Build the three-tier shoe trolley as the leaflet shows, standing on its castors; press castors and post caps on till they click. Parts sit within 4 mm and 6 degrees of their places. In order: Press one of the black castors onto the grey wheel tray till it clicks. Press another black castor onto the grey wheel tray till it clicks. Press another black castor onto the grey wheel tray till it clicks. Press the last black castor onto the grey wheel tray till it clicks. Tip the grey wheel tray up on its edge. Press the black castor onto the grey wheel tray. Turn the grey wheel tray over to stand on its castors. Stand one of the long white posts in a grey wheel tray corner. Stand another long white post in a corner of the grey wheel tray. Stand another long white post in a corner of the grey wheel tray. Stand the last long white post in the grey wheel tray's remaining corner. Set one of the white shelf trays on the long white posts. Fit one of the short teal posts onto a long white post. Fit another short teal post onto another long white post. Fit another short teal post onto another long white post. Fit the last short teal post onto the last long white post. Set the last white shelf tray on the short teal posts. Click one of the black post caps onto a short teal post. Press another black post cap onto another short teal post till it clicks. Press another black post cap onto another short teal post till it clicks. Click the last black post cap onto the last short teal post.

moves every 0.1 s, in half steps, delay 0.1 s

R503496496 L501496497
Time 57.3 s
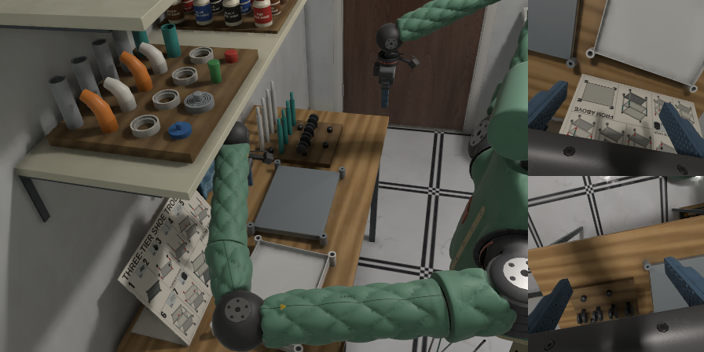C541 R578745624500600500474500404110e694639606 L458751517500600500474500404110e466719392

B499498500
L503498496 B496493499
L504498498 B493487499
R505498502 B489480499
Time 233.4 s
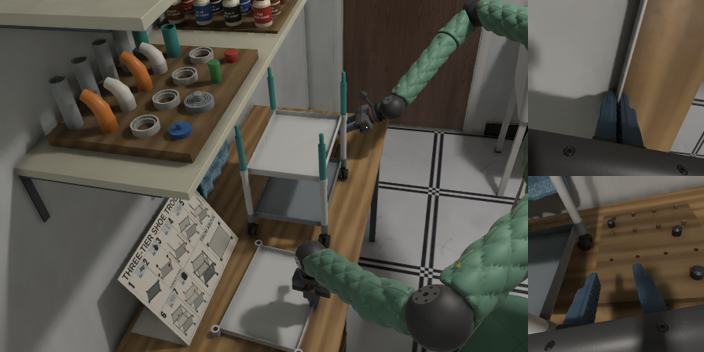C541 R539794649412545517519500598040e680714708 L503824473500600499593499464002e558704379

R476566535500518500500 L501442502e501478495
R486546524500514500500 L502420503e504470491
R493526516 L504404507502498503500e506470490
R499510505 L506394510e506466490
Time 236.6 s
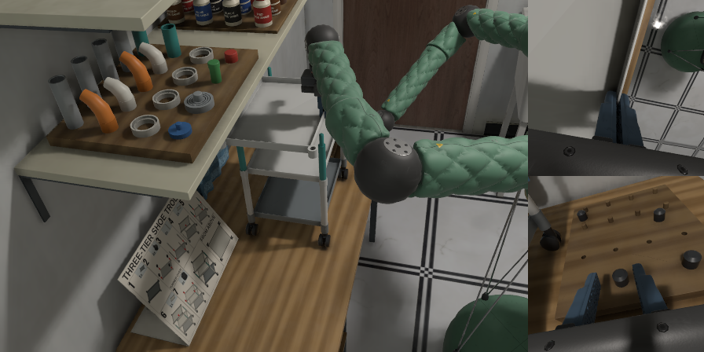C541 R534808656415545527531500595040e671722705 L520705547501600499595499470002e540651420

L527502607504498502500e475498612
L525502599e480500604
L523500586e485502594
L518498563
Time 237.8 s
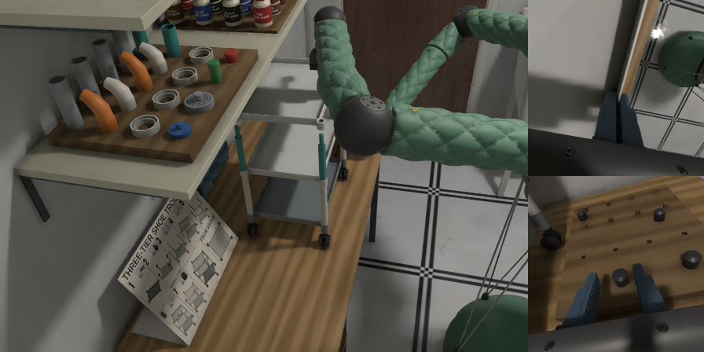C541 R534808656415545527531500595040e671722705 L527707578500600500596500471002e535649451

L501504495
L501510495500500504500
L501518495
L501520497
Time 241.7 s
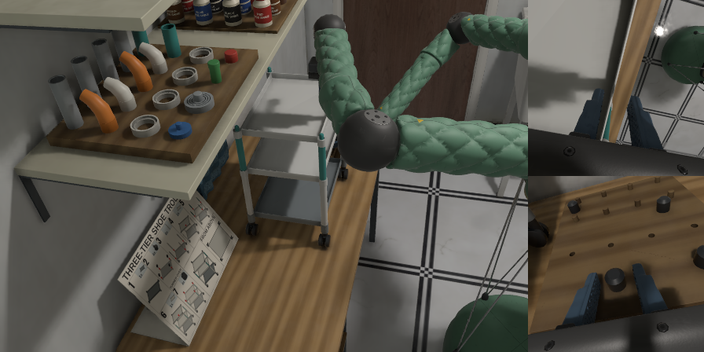C541 R528817659415545528531500595040e666726702 L525708565498600500596501471029e535650440

L480484387
L480486387498500501500
L479488389e525516416
L478492388e530516416
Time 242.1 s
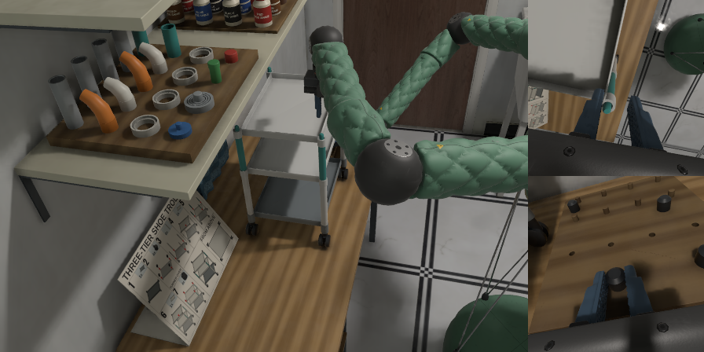C541 R528817659415545528531500595022e666727702 L520705542498600500596502471029e540651419

L478498383e534520411
L478502383e535526413
R501498497 L480506387e536528419
R501492497 L480510387e538530422
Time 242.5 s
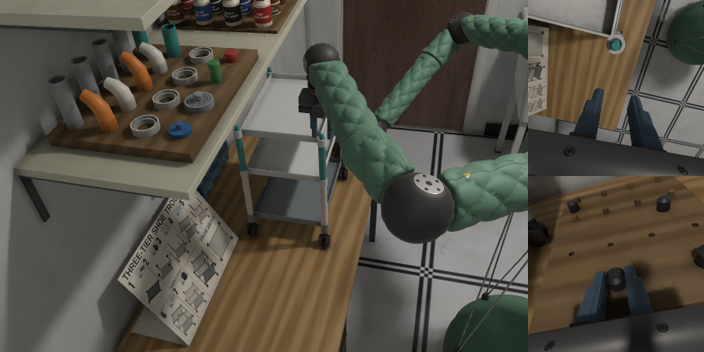C541 R528817659415545528531500595022e666727702 L515706518498600500596502471029e548654399

R501484497 L480510387e542528425
R500466500 L482508394
R502450499 L484508405
R500430496500498500500 L488506428
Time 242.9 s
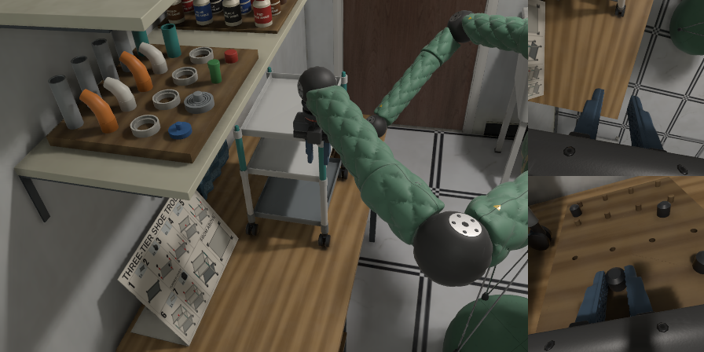C541 R528813659415545528531500595022e666725703 L511708496498600499596502471029e559660381

R497416495500496500500e500456512 L493502456
R495400491500494500500 L497498479
R492390486500492500500 L500498493
R490386483500492500500
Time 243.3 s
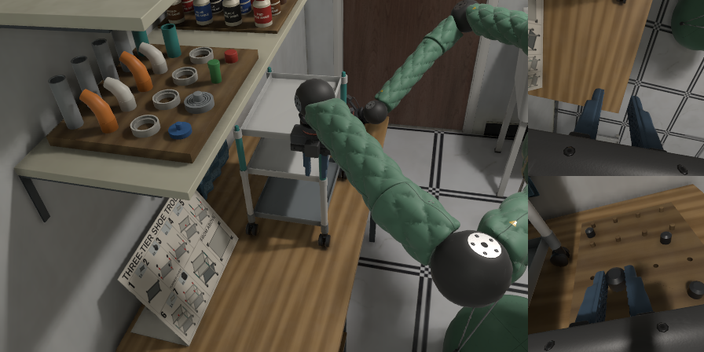C541 R527796657415546525528499596022e669717706 L509709487498600499596502471029e564663373

R489382481500490500500
R488382479500490500500
R488380479500490500500e498442508
R490382478500490500500
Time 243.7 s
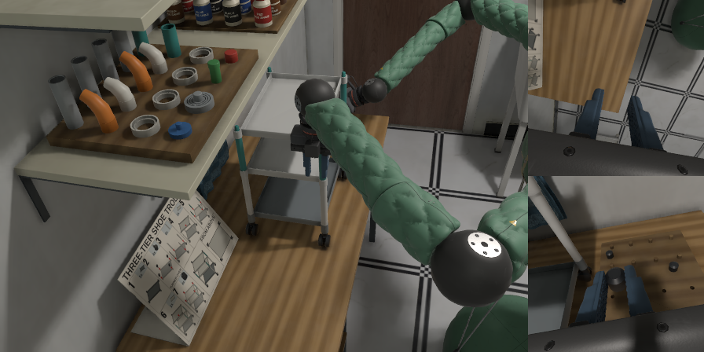C541 R524772653413546519521500598022e672706708 L509709488498600499596502471029e564663373

R490382478500490500500
R490384478500490500500
R488380479500490500500
R489382481498490501500e488448500
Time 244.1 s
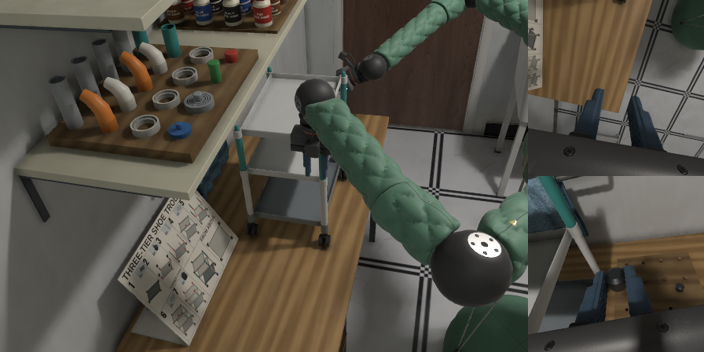C541 R521748649412546513514499599022e673695709 L509709488498600499596502471029e564663373

R488378479498490501500e489444497 Le490504511
R490380478500490500500
R490382478500490500500
R486390471500488500500
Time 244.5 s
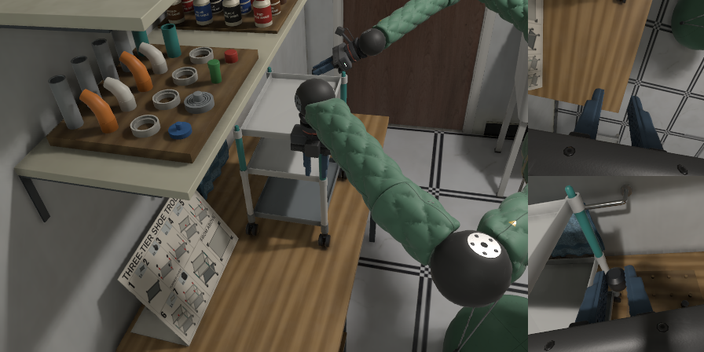C541 R519724645411546506507500600022e673684710 L509709488498600499596502471029e564664373

R478408462500488500500
R466430446500490500500
R456456428500492500500e419470476
R446480411500490500500e399476466
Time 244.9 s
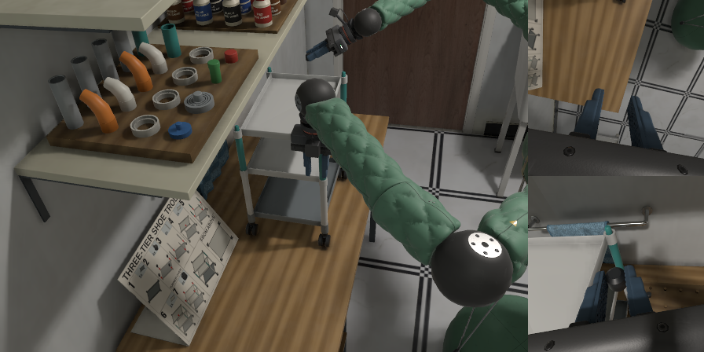C541 R513707636411546499499500600022e668675708 L509709488498600499596502471029e564664373

R439492404500490500500
R436498398501490502500
R439496399501490502500 L503496498
R442496400500490500500
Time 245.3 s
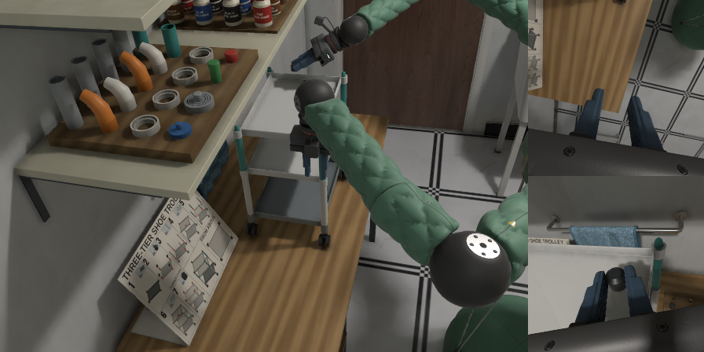C541 R499706616411546493492500600022e649671701 L509709488498600499596501471029e564664373

R441494403498490501500
R439496399498490501500
R439498404500490500500e402492435
R437498400501490502500
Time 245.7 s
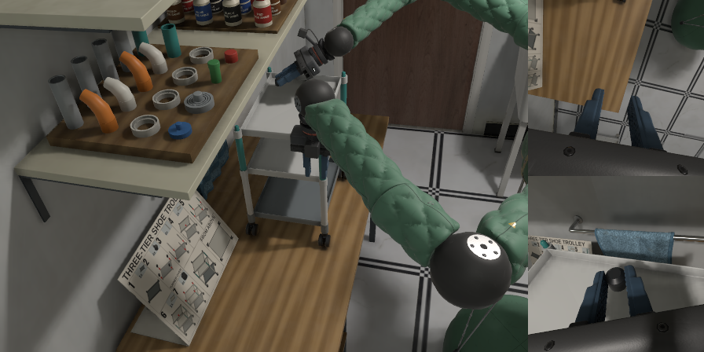C541 R486705595412546487485500599022e629670691 L509709487498600499596502471029e564664373

R439496404501490502500
R440498401500490500500
R442496404498490501500
R443496406498490501500
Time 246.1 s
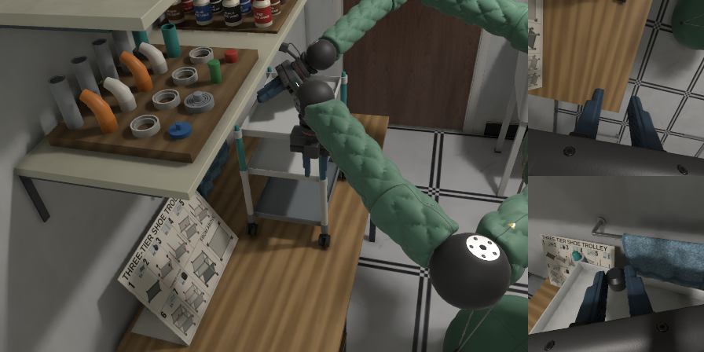C541 R472706574413546481478500598022e611668677 L509709487498600499596501471029e564664373

R447496413500492500500
R456496428501492502500
R472496452
R486496476498498501500
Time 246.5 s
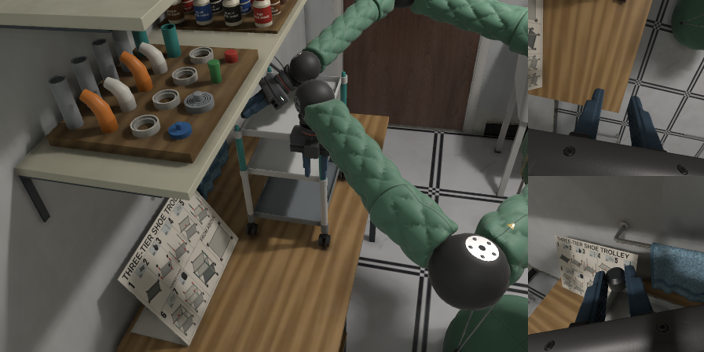C541 R461706557415546476472499596022e597667662 L509709487498600499596501471029e564664373

R498494492
hold
R505496501
hold
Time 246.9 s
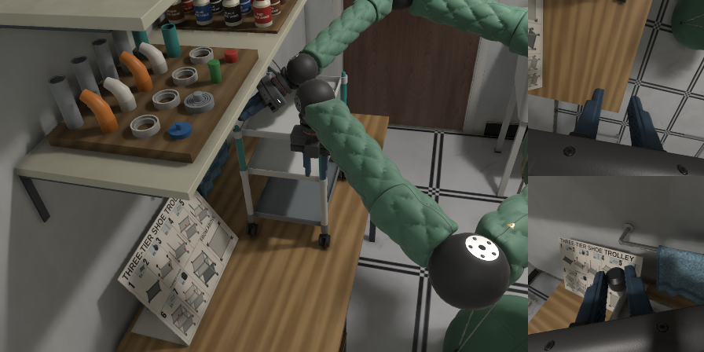C541 R460705555415546475472500596022e595668660 L509709487498600499596502471029e564663373

hold
R497500499
R493504500
R486508496
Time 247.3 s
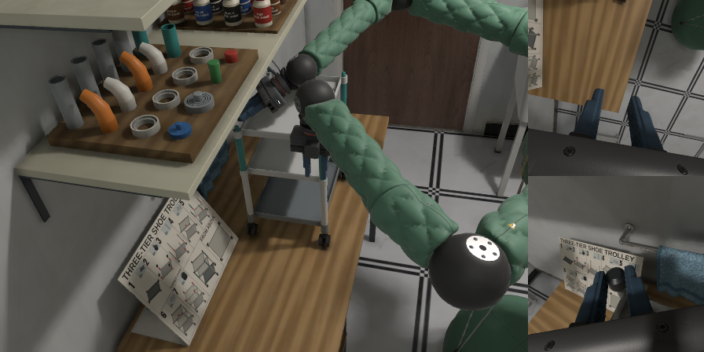C541 R459706554415546475472500596022e595668659 L509709487498600499596502471029e564664373

R481512495
R484516496
R492518498
R498516501
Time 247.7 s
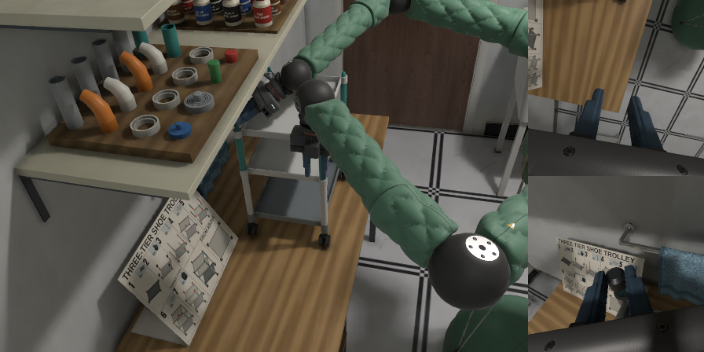C541 R455709553415546475472500596022e592670656 L509709487498600499596502471029e564664373

R503516501
R504516502
R503518501
R503518501
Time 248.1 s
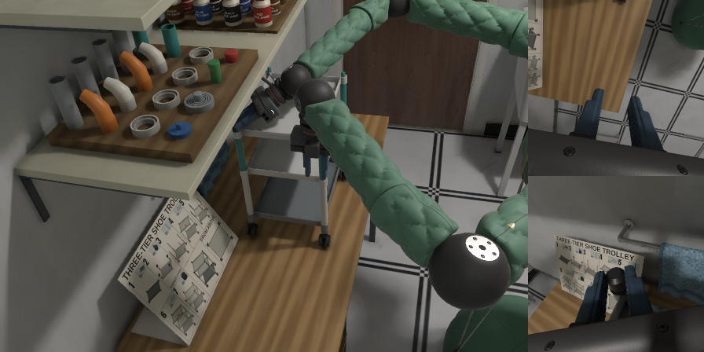C541 R455713553415546475472500596022e592672656 L509709487498600499596502471029e564663373

R503520501
R503522501
R501524502
hold
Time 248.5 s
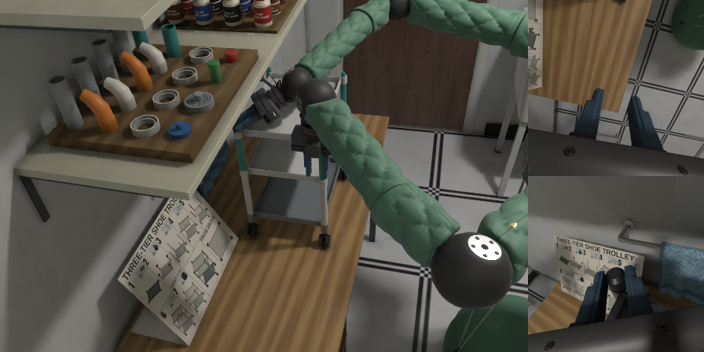C541 R455714553414544475472500596022e592675656 L510709487498600499596502471029e564663373

R498522501
R500514500
R500504500
R500502500
